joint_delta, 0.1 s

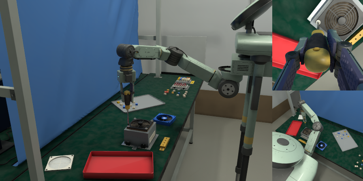R joints 4 117 -91 68 -64 99 117, 721 323 265, 0 0 -100, -78 -63 0, 30. Torso joints 605. Base. Camera 257 1463 712, 32 -89 -31, -94 -33 -2

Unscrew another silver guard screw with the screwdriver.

R500486517502482508330491 B500500500
